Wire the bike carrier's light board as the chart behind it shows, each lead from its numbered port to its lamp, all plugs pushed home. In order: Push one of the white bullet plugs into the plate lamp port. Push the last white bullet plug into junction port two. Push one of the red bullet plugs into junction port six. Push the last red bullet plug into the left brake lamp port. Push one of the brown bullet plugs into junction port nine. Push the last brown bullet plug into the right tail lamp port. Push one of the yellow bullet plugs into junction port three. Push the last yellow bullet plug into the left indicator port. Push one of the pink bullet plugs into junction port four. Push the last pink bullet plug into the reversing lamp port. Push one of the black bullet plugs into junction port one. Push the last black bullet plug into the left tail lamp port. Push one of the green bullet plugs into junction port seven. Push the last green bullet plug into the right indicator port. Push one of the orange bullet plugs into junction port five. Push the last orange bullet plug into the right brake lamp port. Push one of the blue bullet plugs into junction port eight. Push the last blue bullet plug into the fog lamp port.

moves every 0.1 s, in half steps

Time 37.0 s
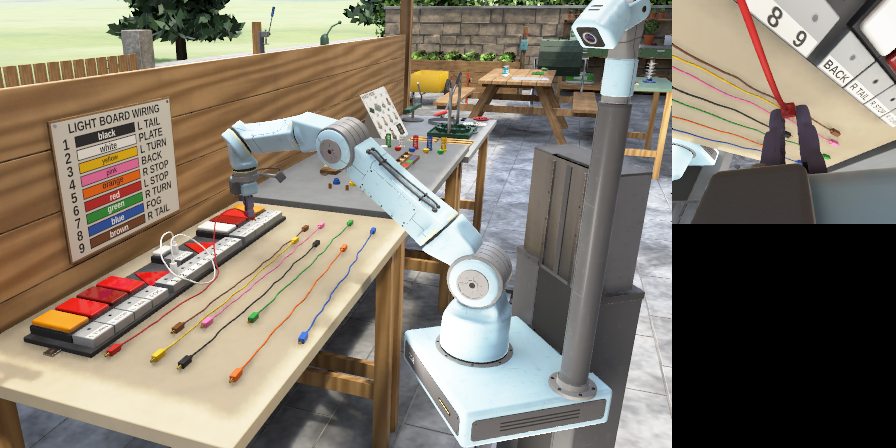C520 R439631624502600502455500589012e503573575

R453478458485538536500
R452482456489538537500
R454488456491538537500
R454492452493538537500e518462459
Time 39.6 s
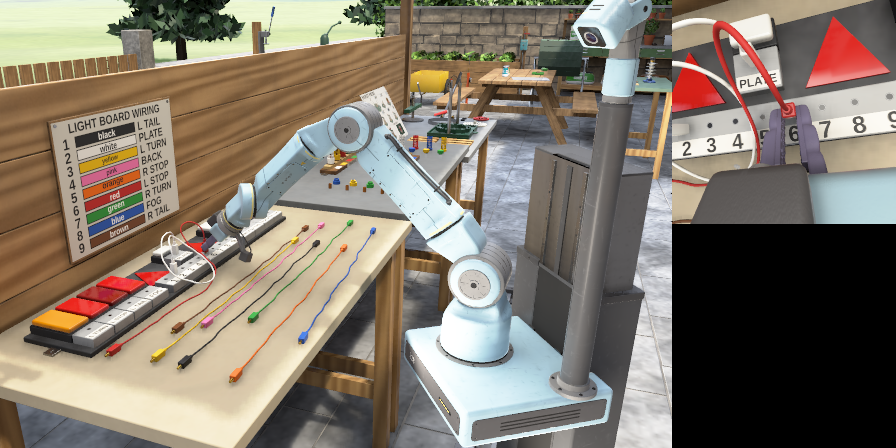C520 R413646602432569525533499594012e509563567

hold
hold
R498512500
R498502500
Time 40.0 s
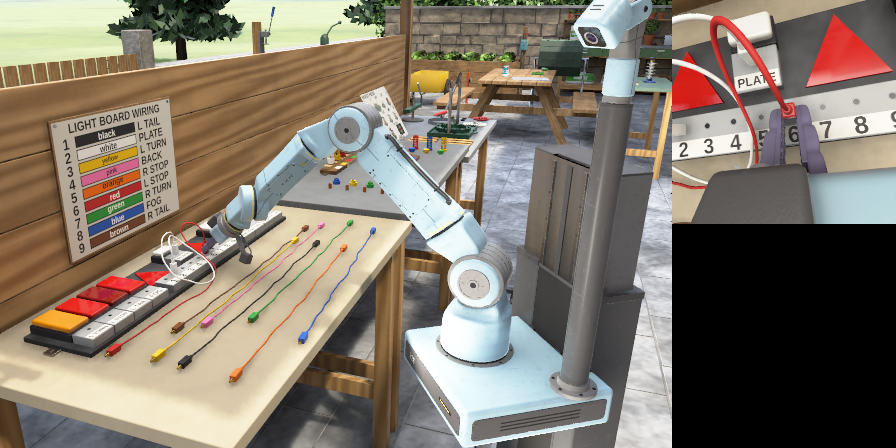C520 R413647602431568525533499594012e509563568

R498498500
hold
hold
R500498500500500500510
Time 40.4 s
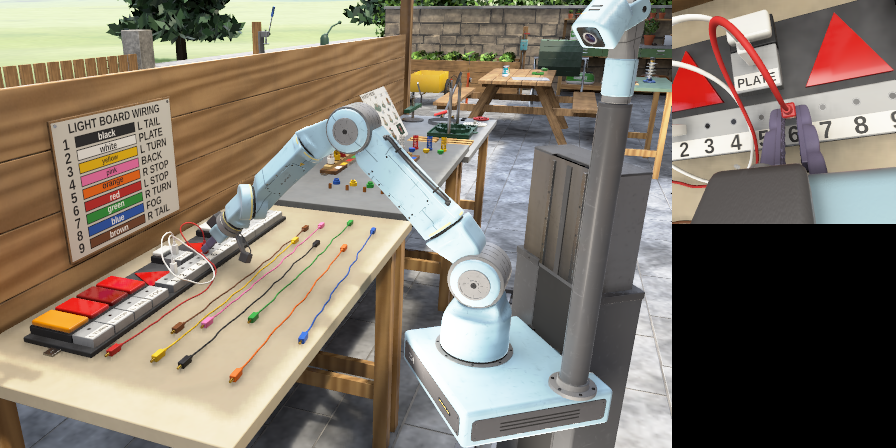C520 R413647602432569524533499594012e509563566

R500498500500500500507
hold
hold
hold
R503496496
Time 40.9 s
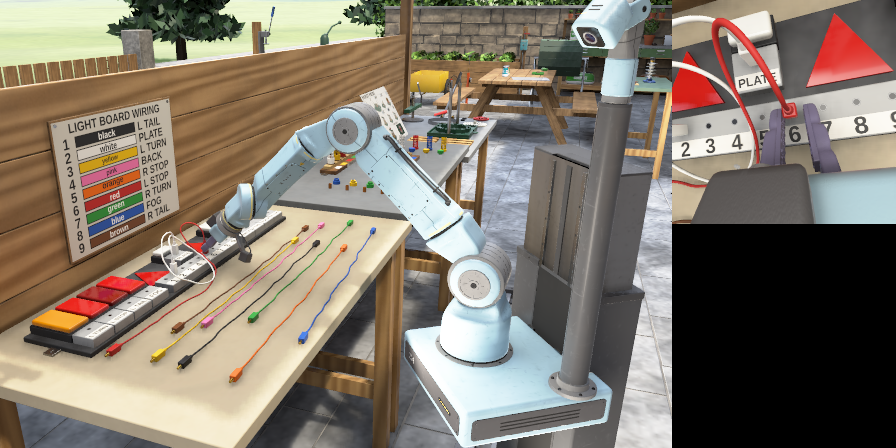C520 R413646602432569524533499594019e509563566

R505492493
R512484492
R518476491
R529458489499506496500
